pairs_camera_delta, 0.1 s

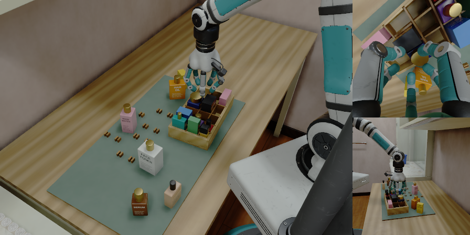R 92 -105 1069, 2 73 68, -90 -29 33, 46, tips 0 -31 146, 30 -10 146, 18 25 147, -18 25 147, -30 -10 147. Base. Camera 1545, 1 -73 -69

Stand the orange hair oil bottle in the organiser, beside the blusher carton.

position x=-37 y=-36 z=+18 rotation rx=+0.0 ry=-1.2 rz=-0.2 grip=-11 thumb thumb_x=+0 thumb_y=+8 thumb_z=-3 index index_x=-11 index_y=+4 index_z=-5 middle middle_x=-7 middle_y=-10 middle_z=-5 ring ring_x=+7 ring_y=-10 ring_z=-5 little little_x=+11 little_y=+4 little_z=-5 | base forward=+0 left=+0 turn_left=+0.0
